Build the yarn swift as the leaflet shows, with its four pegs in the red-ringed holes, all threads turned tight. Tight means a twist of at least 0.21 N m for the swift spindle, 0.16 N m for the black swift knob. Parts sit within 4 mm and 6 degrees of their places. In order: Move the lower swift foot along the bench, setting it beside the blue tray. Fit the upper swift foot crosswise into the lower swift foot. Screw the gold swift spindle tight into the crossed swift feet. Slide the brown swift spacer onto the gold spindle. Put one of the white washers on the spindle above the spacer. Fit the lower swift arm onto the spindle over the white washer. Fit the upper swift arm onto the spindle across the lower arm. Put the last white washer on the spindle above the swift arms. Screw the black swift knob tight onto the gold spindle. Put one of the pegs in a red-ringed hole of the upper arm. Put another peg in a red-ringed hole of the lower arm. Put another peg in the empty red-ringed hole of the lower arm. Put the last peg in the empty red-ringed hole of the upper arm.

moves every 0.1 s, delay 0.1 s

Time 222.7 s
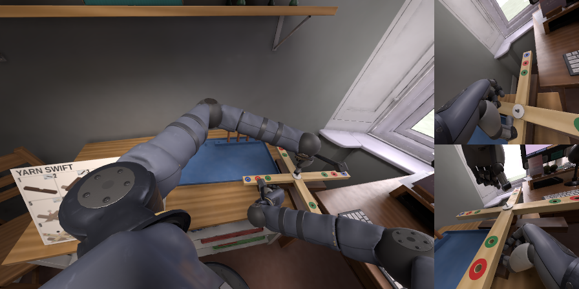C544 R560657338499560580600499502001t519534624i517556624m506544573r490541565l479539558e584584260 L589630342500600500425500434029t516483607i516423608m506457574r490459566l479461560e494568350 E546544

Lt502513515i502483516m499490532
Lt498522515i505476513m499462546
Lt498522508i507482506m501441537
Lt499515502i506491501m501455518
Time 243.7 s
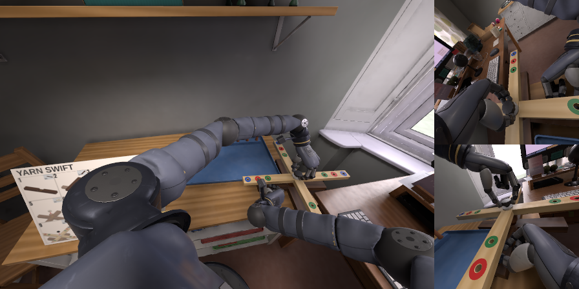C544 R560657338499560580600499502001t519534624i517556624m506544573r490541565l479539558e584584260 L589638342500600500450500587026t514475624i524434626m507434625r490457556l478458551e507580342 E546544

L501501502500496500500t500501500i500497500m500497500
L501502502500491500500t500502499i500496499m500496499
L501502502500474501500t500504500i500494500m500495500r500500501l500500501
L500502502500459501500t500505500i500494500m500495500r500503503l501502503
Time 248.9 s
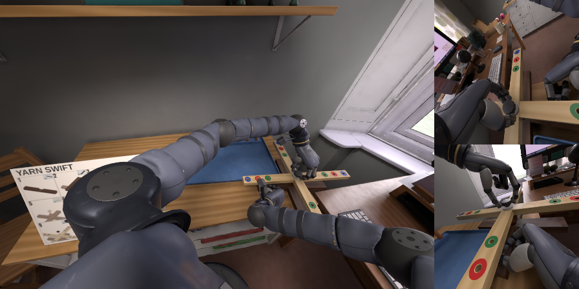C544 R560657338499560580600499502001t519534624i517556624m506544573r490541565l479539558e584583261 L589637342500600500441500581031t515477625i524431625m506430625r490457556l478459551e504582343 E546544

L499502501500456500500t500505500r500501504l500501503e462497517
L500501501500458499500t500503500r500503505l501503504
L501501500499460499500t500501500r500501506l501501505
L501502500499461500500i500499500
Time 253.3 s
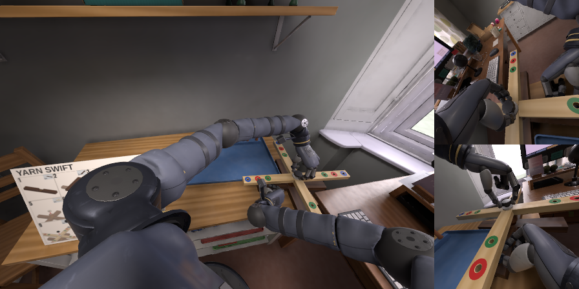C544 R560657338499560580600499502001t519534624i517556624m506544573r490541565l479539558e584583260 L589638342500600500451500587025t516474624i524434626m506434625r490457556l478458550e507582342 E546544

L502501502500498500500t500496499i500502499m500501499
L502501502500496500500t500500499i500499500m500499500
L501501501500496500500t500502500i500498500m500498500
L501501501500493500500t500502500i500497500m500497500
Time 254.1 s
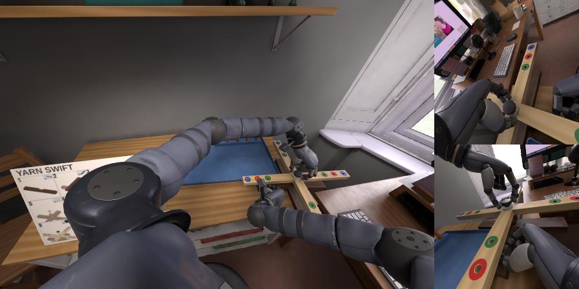C544 R560657338499560580600499502001t519534624i517556624m506544573r490541565l479539558e584583260 L589638342499600501419499558038t515480625i524427626m506428625r490458558l478459552e497583346 E546544

L501501501499462499500r500501504l500500503
L501501501499463500500t500499500i499500500r500500503l500500503e487495505
L500502501499463500500r500500502l500500502
L501502501499463500500r500500502
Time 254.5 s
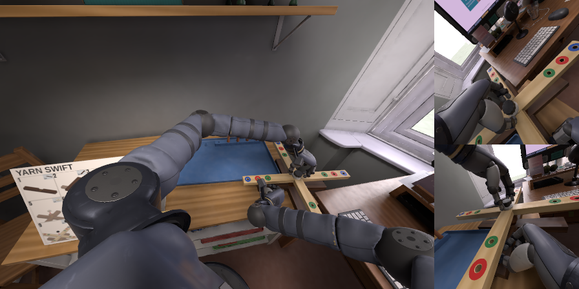C544 R560657338499560580600499502001t519534624i517556624m506544573r490541565l479539558e584583260 L589637342500600500400500506040t515481625i524425626m506426625r490459563l478460557e487579351 E546544

L501502502500460500500r500500502
L502501502500456500500r500500502l501500501
L502501502500452500500
L502501502500448500500r500501501e531509486
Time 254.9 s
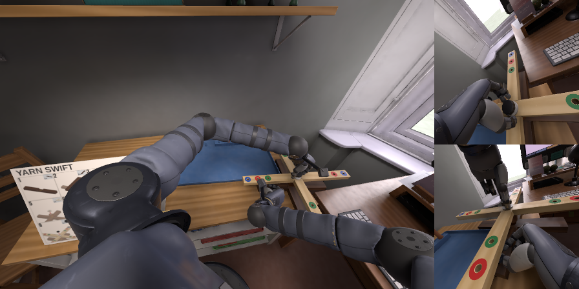C544 R560657338499560580600499502001t519534624i517556624m506544573r490541565l479539558e584583260 L589637342500600500415500447040t515481625i523426626m506426625r490459565l478460558e489581350 E546544

L502502502500446500500l500501501
L501501502500445501500
L501502501500445501500e545507472
L501502501500445501500
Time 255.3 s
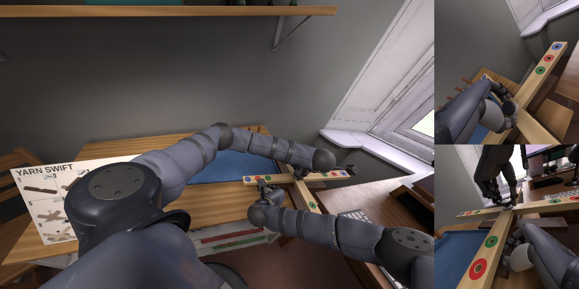C544 R560657338499560580600499502001t519534624i517556624m506544573r490541565l479539558e584583261 L589637342501600500478500402040t515481625i523426626m506426625r490460566l478461559e503585342 E546544

L501501501500445501500t500494500i500506500m500508500
L500502500499445502500m500510500e543495463
L499503500499458502500t500494500i500506500m500505500
L500501501t500498500i500506500m500499500
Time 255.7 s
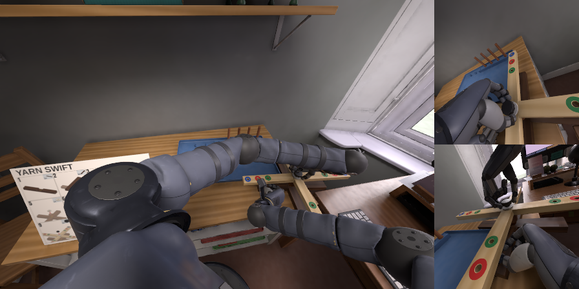C544 R560657338499560580600499502001t519534624i517556624m506544573r490541565l479539558e584583261 L589637342500600500554500416030t515477625i523431626m506432626r490460566l478461560e521586328 E546544

L500501501500509500500t501491498i500504499m500504498r500500499l501500499e494497508
L501501502500535500500t501485496i499507498m500508497r500500497l501499497
L500501503499550500500
L500501502499555500500t501485496i499507498r500500497l501499497e459494536
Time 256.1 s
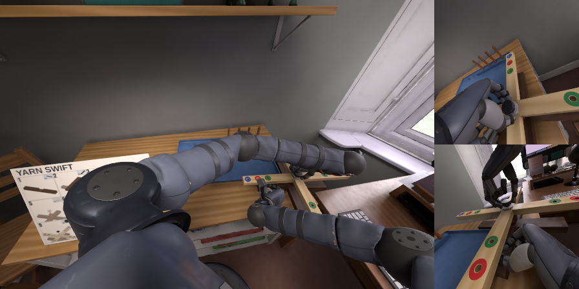C544 R560657338499560580600499502001t519534624i517556624m506544573r490541565l479539558e584583261 L589638342500600500532500405026t515474624i523433626m506433625r490460564l479461558e520584330 E546544

L501502502500555500500t501482495i499508498m500507498r500500497l501499498
L501501502500556500500t501480494i499509497m500508497l500500498
L501501502499556500500t502478493i499510497m500509497r500500497l500500498
L501501502499556500500l500500498
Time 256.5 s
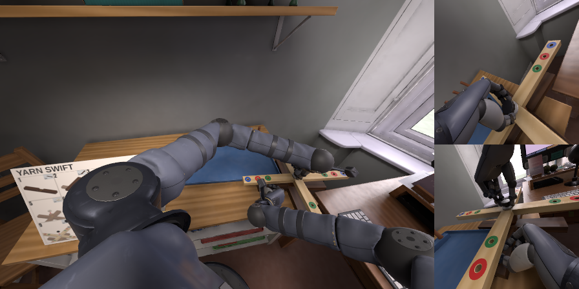C544 R560657338499560580600499502001t519534624i517556624m506544573r490541565l479539558e584583261 L589638342500600500453500412025t516474624i523433625m506433625r490460561l479460555e503582344 E546544

L501501502500553499500r500499497l500499498
L501501502500549499500t501479494r500499497l500499498
L501501502499545500500
L502501502499541500500t500482494i499510497m500508497r500499498l500499498
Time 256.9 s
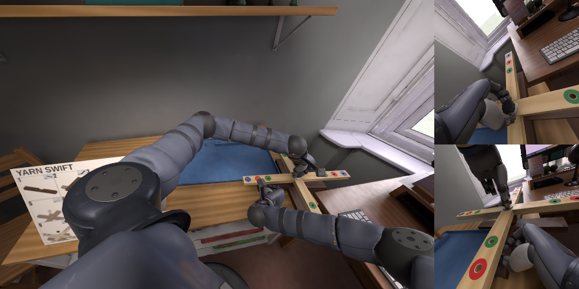C544 R560657338499560580600499502001t519534624i517556624m506544573r490541565l479539558e584583260 L589638342499600501405500469025t516473624i523433625m506433625r490459558l478459552e489580350 E546544

L502501502499537500500t500479494i499511497m500509497
L502501502500536499500t500481494i499509497m500508497r500499499
L501501502500536500500t499486496i499507498m500505498r500498499
L501501502500537500500t500483495i499508498m500506498
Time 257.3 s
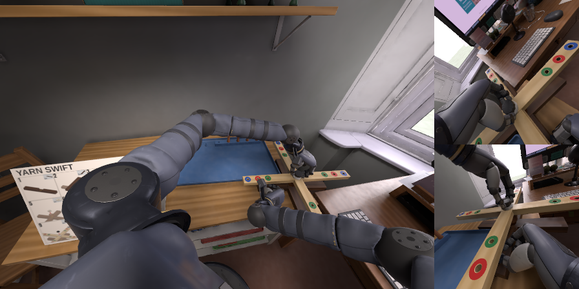C544 R560657338499560580600499502001t519534624i517556624m506544573r490541565l479539558e584583260 L589638342500600501403500523025t516474624i524433625m506434625r490458556l478458551e488578351 E546544

L502500502499539500500t500481494i499509497m500508497
L502500501499545500500t500479493i498510497m500509497
L502501501500548500500
L501500501500533500500t499478493i498512497m499510497
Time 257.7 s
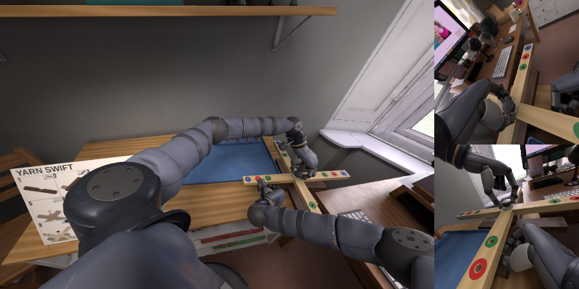C544 R560657338499560580600498502001t519534624i517556624m506544573r490541565l479539558e584583260 L589638342500600500434500575025t517473624i524433625m506434625r490457556l478458551e498582346 E546544

L501500500500514501500
L501500501
hold
Lt499482495i499509497m500507497
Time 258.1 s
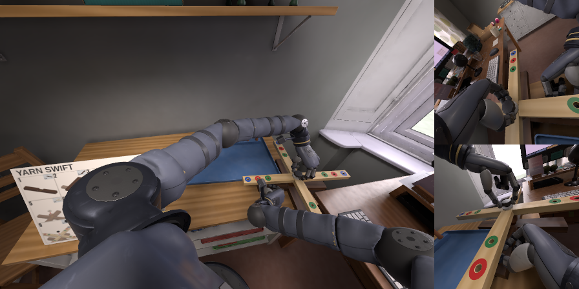C544 R560657338499560580600499502001t519534624i517556624m506544573r490541565l479539558e584583260 L589638342500600500451500587025t517474624i523433625m506434625r490457556l478458551e507582342 E546544

L501500501500498500500t500493498i500504499m500503499
L501500501499497500500t500501500i500499500m500499500
L501501501499496500500t500502500i500498500m500498500
L501501501500494500500t500502500i500497500m500497500
L501501502500479501500t500503500i500496500m500496500
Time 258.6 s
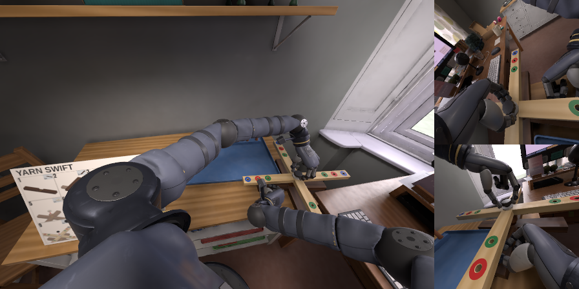C544 R560657338499560580600499502001t519534624i517556624m506544573r490541565l479539558e584583260 L589638342500600500447500585029t517477624i524432625m506433625r490457556l478458551e505582342 E546544

L500502502500462501500t499504500i500495500m500494500r500501502l500501501e463499518
L499502502500456500500t499504500r500502506l501502505
L499501501500459499500t499502500r500502504l500502504
L501501500499462500500i500499500m501499500r500503504l501501506
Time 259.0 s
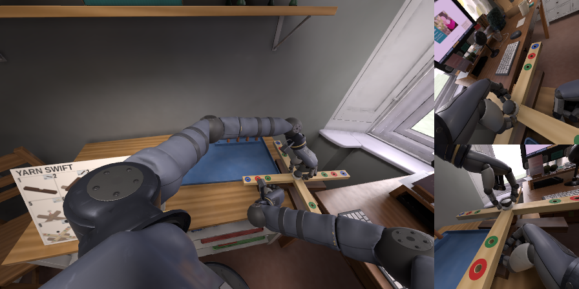C544 R560657338499560580600499502001t519534624i517556624m506544573r490541565l479539558e584583260 L589638342499600501415499553039t516481624i524427625m506427625r490458558l478459552e493581348 E546544

L502502501499463500500r500502504
L501502501499463500500l501500504
L500502501499463500500l500500502
L501501502500460500500r500500502
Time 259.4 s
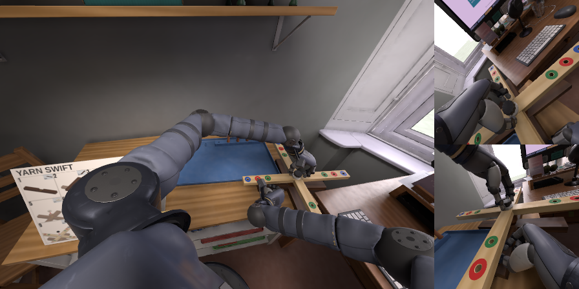C544 R560657338499560580600499502001t519534624i517556624m506544573r490541565l479539558e584583261 L589638342500600500400500500040t516481624i524426625m507426625r490461564l479461558e487578351 E546544

L502501502500457500500r500499501
L502501502500453500500r500499501
L501502502500448500500r500499501
L502502502500446501500
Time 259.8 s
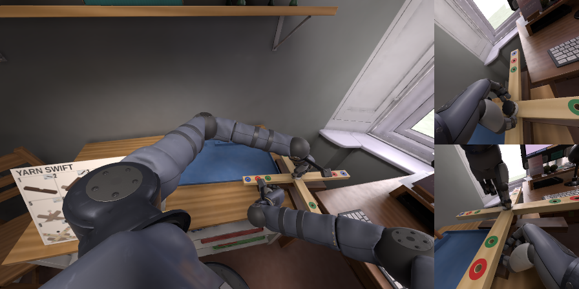C544 R560657338499560580600499502001t519534624i517556624m506544573r490541565l479539558e584583260 L589638342500600500419500442040t516481624i524426625m507426625r490460565l479461559e491581349 E546544

L501502502500445501500e544509476
L501501501500445501500
L501501501500445501500
L500502501500445501500t499492500i500507500m500505500e544505465
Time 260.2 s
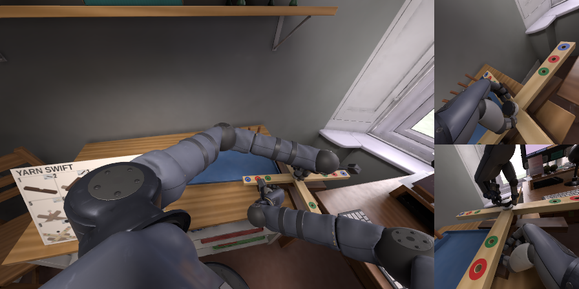C544 R560657338499560580600499502001t519534624i517556624m506544573r490541565l479539558e584583261 L589637342501600500486500401040t516481624i524426625m507426625r490460566l479461559e507586340 E546544

L500503501499445502500t499489500i500510500e543495464
L500502500499456501500t500495500i500504500m500505500
L500502500500479501500t500501500i500504500m500505500e516494485
L500502502500506501500t502497499i500502499m500501499
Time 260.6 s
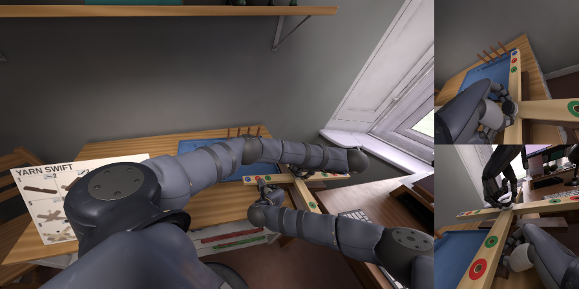C544 R560657338499560580600499502001t519534624i517556624m506544573r490541565l479539558e584583261 L589637342500600500557500418029t513475625i524432625m507430625r490460566l479461559e524585326 E546544

L501502503500532500500t502487497i499507498m500504498r500500498l500500499
L501503502500549500500t502478494i499510497m499507497r500500497l501500497
L500503502500555500500t502476493i498511497m499509497e459494537
L500503502499556500500r500500497
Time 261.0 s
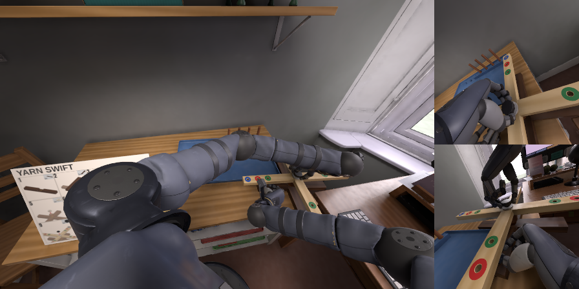C544 R560657338499560580600499502001t519534624i517556624m506544573r490541565l479539558e584583261 L589638342500600501524500403026t514474624i524434625m506432624r490460564l479461558e517585333 E546544

L500503502499555501500r500500497l500500498
L501503502499555501500i499511497l500500498
L501503502499556500500r500500497l500500498
L500503502499554499500t501478493l500499498
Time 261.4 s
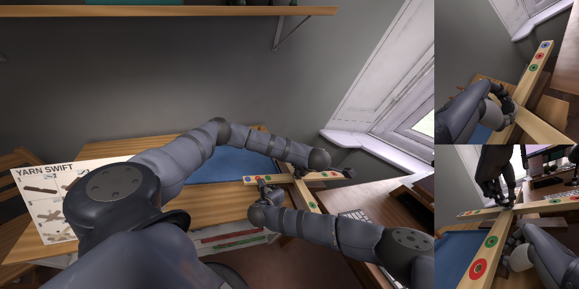C544 R560657338499560580600499502001t519534624i517556624m506544573r490541565l479539558e584583261 L589638342499600500446500416025t514474624i523434625m505433624r491460561l479460555e499581346 E546544

L500503502500548499500r499499497l500499498e475492511
L501503502500544500500
L501503503499541500500l500499498
L501503503499538500500r500499499
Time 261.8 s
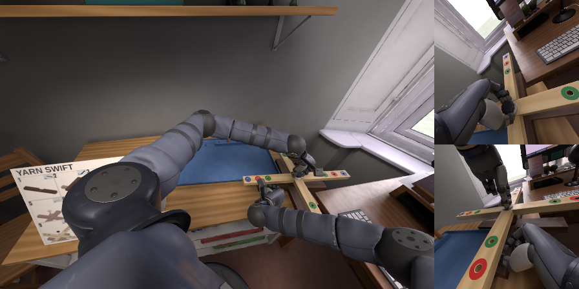C544 R560657338499560580600499502001t519534624i517556624m506544573r490541565l479539558e584583261 L589638341499600501404500473025t514473624i524434625m505433624r490459558l479459553e488578351 E546544

L501503503499536500500
L502503503499536500500
L502503503499537500500r500499499
L502502503500538500500
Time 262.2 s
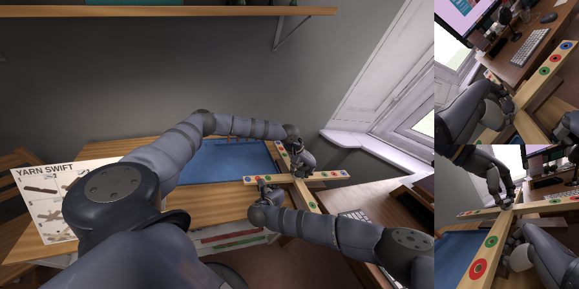C544 R560657338499560580600499502001t519534624i517556624m506544573r490541565l479539558e584583261 L589638342499600500404499527025t514473624i524434625m506433624r490458557l478459551e489579351 E546544

L502502503500543500500e533515483
L502503503499548500500
L502503502499537500500
L502502501499517500500
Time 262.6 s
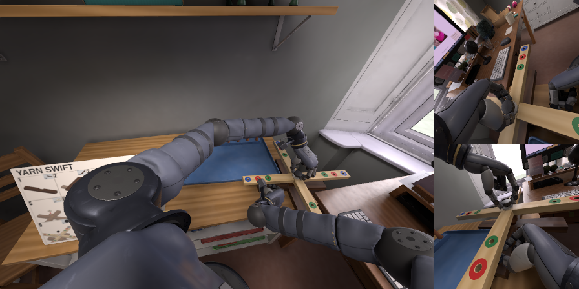C544 R560657338499560580600498502001t519534624i517556624m506544573r490541565l479539558e584583261 L589638342500600501438500578025t515473624i524433625m506433624r490458556l478459551e502583344 E546544

Lt498479493i498512497m501506498r500499499
hold
Lt497481494i498511497
Lt498491498i499505499m500503499
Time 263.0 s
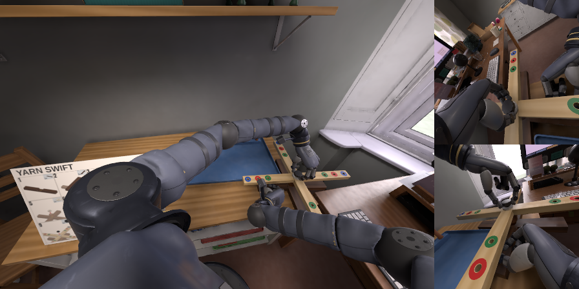C544 R560657338499560580600498502001t519534624i517556624m506544573r490541565l479539558e584583260 L589638342500600500450500587025t516473624i524433625m506433624r490457556l478459551e507583341 E546544

L501502501500498500500t500501500i501500500m499500500r500501500
L501502501500496500500t500502500i501498500m499499500
L501502502500495500500t500502500i500497500m500497500
L501501502500483500500t500503500i500496500m500496500
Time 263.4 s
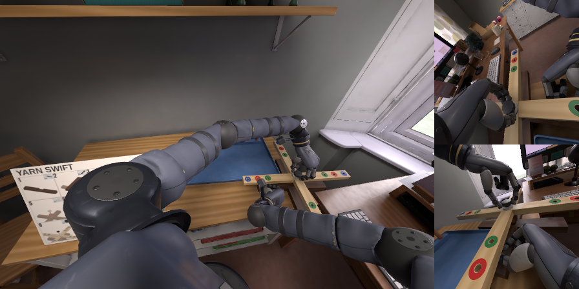C544 R560657338499560580600499502001t519534624i517556624m506544573r490541565l479539558e584583261 L589638342500600500447500585028t517476624i524432625m505433624r490458556l478459551e505583342 E546544

L501501502500465501500t499505500i500495500m500495500r500500503l500501502
L500501502500456500500t499505500m500496501r500501503l500502505
L500500501499456499500t499503500r500502507l500501504
L501501500499458499500t499501500m501498501r500501505e475498509
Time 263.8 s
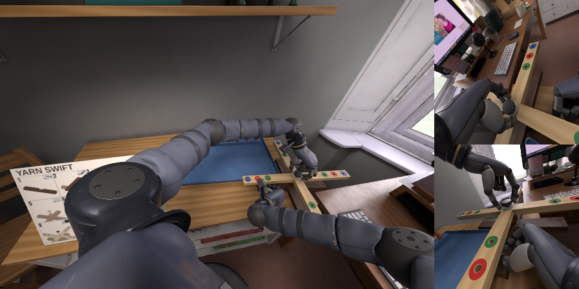C544 R560657338499560580600499502001t519534624i517556624m506544573r490541565l479539558e584583260 L589638342499600501417499555038t516480624i524427625m505428625r490458558l478460553e494584347 E546544

L502501500499460500500l501500502e484511501
L501501500499460500500r500500502e491525494
L501501502500458500500t500499500r500500502l500500502e498534487
L501501503500452500500l500500502e508536481
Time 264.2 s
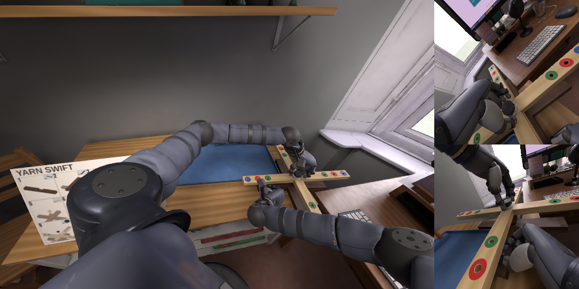C544 R560657338499560580600499502001t519534624i517556624m506544573r490541565l479539558e584583261 L589638341500600500400500498041t515481624i524426625m506426626r490460563l479460557e486589348 E546544

L501502503500447501500r500500502
L501502502500445501500
L502502502500444501500t500495500i499505500m500506500l500501501
L502502502500444501500t500490500i499510500
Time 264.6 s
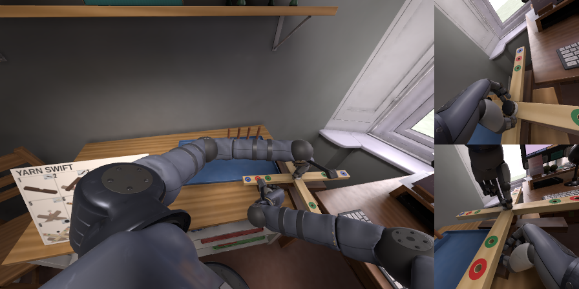C544 R560657338499560580600499502001t519534624i517556624m506544573r490541565l479539558e584583260 L589638342500600499428500431040t515481624i524426625m506426626r490460566l479460558e492600340 E546544

L501502501501450501500t500496500i500505500m500506500
L500502501501471501500t500501500i500505500m500506500
L500502501500496502500t501495499i500502500m500503499
L500503502500518502500t502486497i499506498m500506497r500500497l501499498e487496512
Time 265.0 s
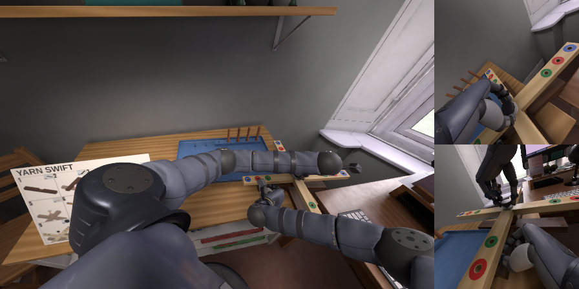C544 R560657338499560580600499503001t519533624i517556624m506544573r490541565l479539558e584583261 L589638342501600500485501401030t514477624i524433625m506431626r490460566l478461559e506603331 E546544

L500503501500532501500t502482496i499506498m499507497
L500503501499538500500t501484496l501499497
L501503502499539500500t498483495i499508498m500507497r500500497
L500503503500539500500t496483495i499509498m500509497l500500498
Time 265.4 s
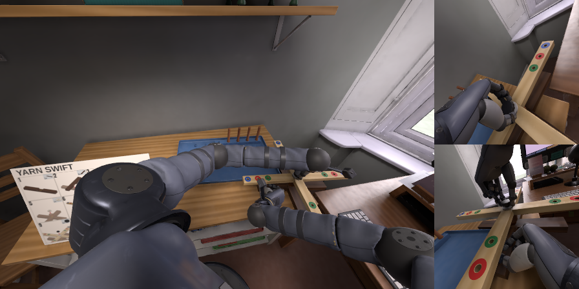C544 R560657338499560580600499502001t519534624i517556624m506544573r490541565l479539558e584583261 L589638342500600500448500414024t519473624i524434625m505433625r491460563l479460557e498602337 E546544

L500503503500536500500t495481494i499509497m501509496r500500497l500500498
L500502503499522500500t493482494r499500497l500500498e487492509
Lt491482494m501508497l500499498
Lt490482494r500499497l500499498
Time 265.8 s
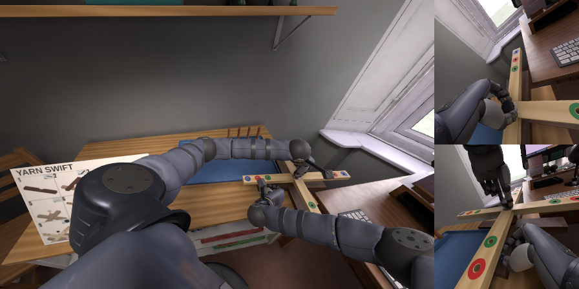C544 R560657338499560580600499502001t519534624i517556624m506544573r490541565l479539558e584583260 L589638341500600500415500447022t522472624i523435625m506434624r490460560l479460554e489600342 E546544

hold
Lt495488496i499506498m500505498l500500499
L501502502500501500500t497496499i500502499m500502499r500501501l500500501
Lt500501500i500499500m500499500
Lt499502500i500498500m500498500
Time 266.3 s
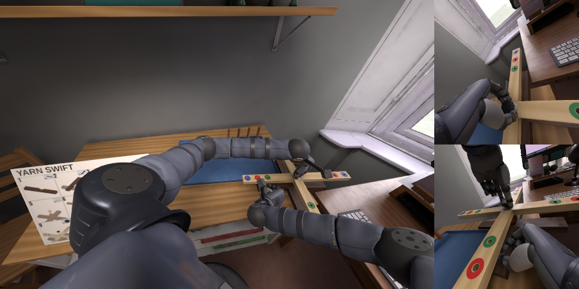C544 R560657338499560580600499502001t519534624i517556624m506544573r490541565l479539558e584583261 L589638342500600500415500448023t523472623i523434624m506434624r490459557l478459552e489599342 E546544

Lt499503500i500497500m500496500
Lt498504500i500496500m500495500r499500501
Lt495507501i500494501m500493501r500500503l500500502
Lt494506501i500494501r500500504l500500503
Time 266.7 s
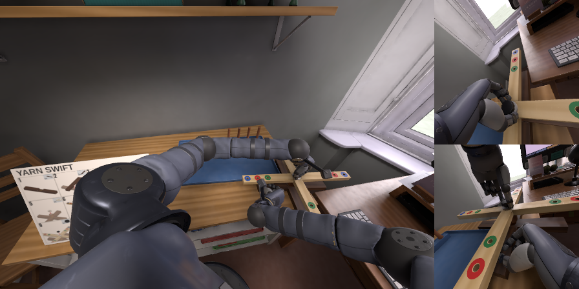C544 R560657338499560580600499502001t519534624i517556624m506544573r490541565l479539558e584583261 L589639342500600500415500448030t522476624i524431625m506430624r490460559l478459553e489599342 E546544

Lr500501503l501502504
Lt497502500m501499500r500500502
Lt498501500i500499500r500500502l501501503
Lr500500502l500500502
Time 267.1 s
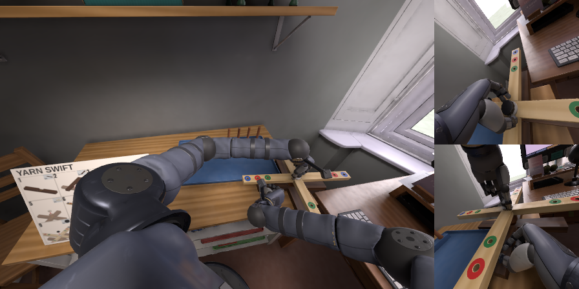C544 R560657338499560580600499502001t519534624i517556624m506544573r490541565l479539558e584583261 L589639342500600500414500448041t516482624i524425625m506425625r490461563l479461558e489599342 E546544

Lm500499500r500500502
hold
Lr500499501
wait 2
E497500
E479500
E450499
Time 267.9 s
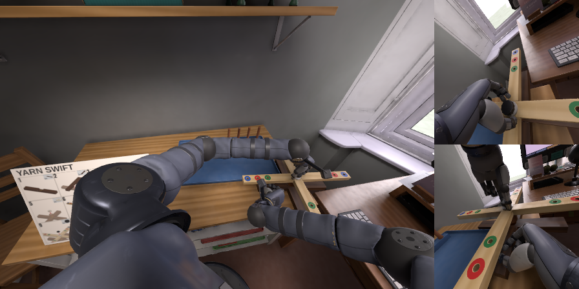C544 R560657338499560580600499503001t519534624i517556624m506544573r490541565l479539558e584583261 L589639342500600500415500448043t515482625i524425625m506424625r490460566l479461559e489599342 E546544

E420497
E404496
E409497
E435498
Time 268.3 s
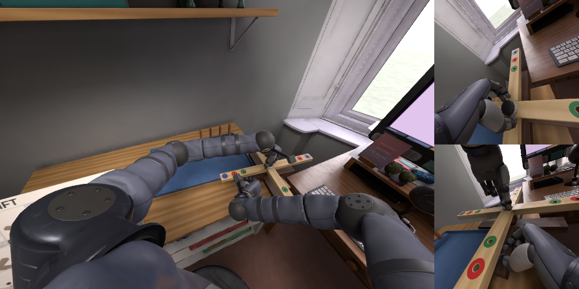C543 R528657350477560577596499530001t519534624i517556624m506544573r490541565l479539558e572584282 L555639362500600500432500427043t515482625i524425625m506424625r490460566l479461559e458599335 E530543

hold
hold
hold
hold
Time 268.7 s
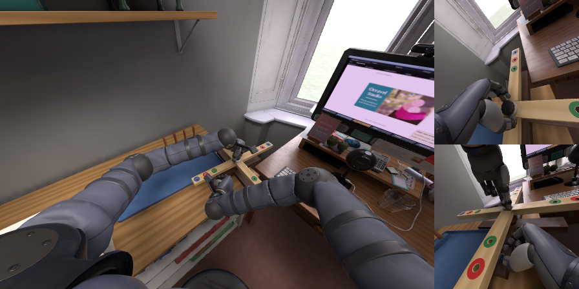C543 R501658353461560570587499550001t519534624i517556624m506544573r490541565l479539558e559584297 L525639370500600500450500414043t515482625i524425625m506424625r490460566l479461559e436600323 E517543

hold
hold
R500506498 L500491502
R500501498e504500500 L497482503500501500500t500495500i500504500m500504500
R502497496e507500500 L481484506500507500500i500505500m500505500
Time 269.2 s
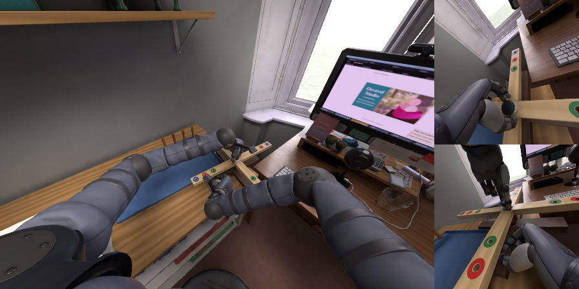C543 R500657353460560569586499550002t518534624i517557624m506544573r490541565l479539558e559583297 L524638370500600500450500413043t515482625i524425625m506424625r490460566l479461559e436599323 E517543

R506493491e511497500 L464493509500513500500t500495500i500505500m500505500
R511487482 L452501512500517500500t500496499m500501499
R517483474499500499500t499499500i500502500m500500501r500499501l500500501 L448508513500519500500t500490498i500505499m500504499r500500498l500500498
R523479471498501499500e529488499 L447512514499519500500t500498500i500502500m500501500r499500500l501500500
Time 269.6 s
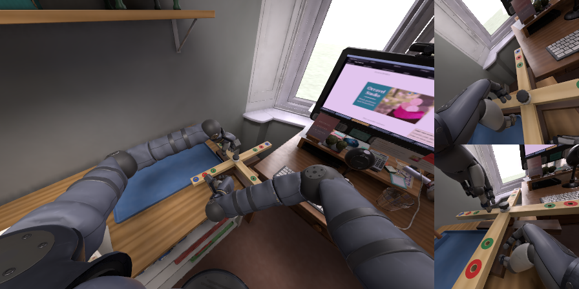C543 R503654348460562568586500551006t516532624i515561625m506544573r490541565l479539558e563582296 L511633374500600500436500423032t516477624i524430625m506429625r490460566l479461559e423595321 E517543

R527474472497502499500t500496500i500504500e533487497 L448512515499519500500t500495499i500503499m500503500r500500499l500500499
R529469476496502498500t500488500i500512500e532480497 L449508518500518500500t499505501i500497500m500499501r500500501l500500501
R529466481494502497500t500480500i500520500 L450505521501517500500r500500501
R529463488493503496500t500481500i500520500 L451502524500516500500i500497501
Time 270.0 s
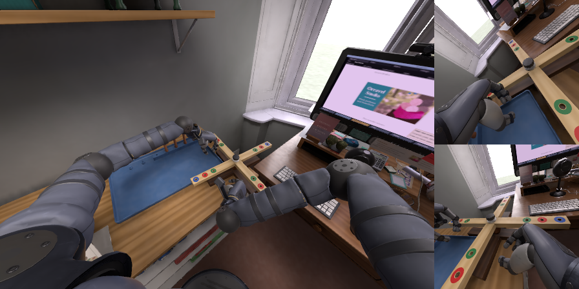C543 R513643336463565566587500549012t515528624i516566625m507544574r490540566l478539559e576575295 L488638380500600500418500443025t516472624i524433625m506431625r490460565l478461559e408591315 E517543

R530461494492503495500t500487500 L452497527500514500500
R532461498491502495500 L455492530500512500500
R534462499490499495500 L457489531500509501500
R536465499490496494500 L457486529
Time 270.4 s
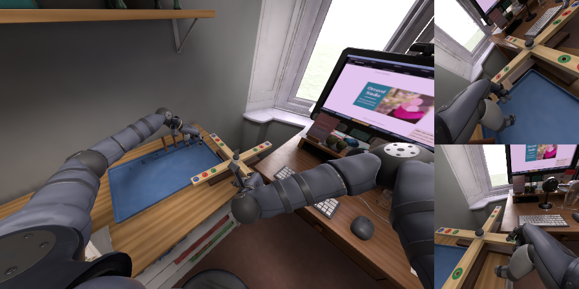C543 R527627332470575559589500546041t515509624i515585625m507544574r490540566l478539559e590559292 L468636392500600500408500461031t515476624i524430626m506430625r490460566l478461559e407589316 E517543

R538468499490493494500 L454484524501500500500
R538471498490491494500 L452482516501493500500
R538474498490489494500 L452481509500486501500e481485493
R537478498491487493500 L457483503500483501500
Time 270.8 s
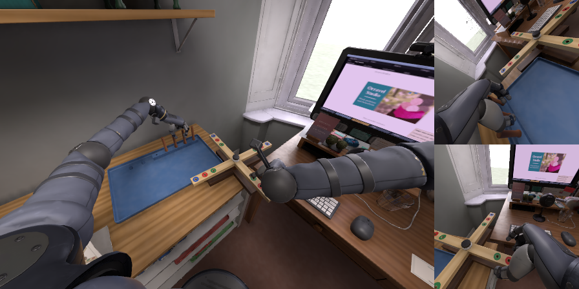C543 R543614331472585544584500554042t515508624i515586625m507544574r490540566l478539559e606543280 L448630402501600500408501461031t515476624i524430626m506430625r490460566l478461559e408583319 E517543

R537482498492486493500 L463487498500482500500
R536487497493485493500 L469493497500484500500
R536490498493485493500 L474497497500486500500
R536493498494485493500 L482505498500490501500
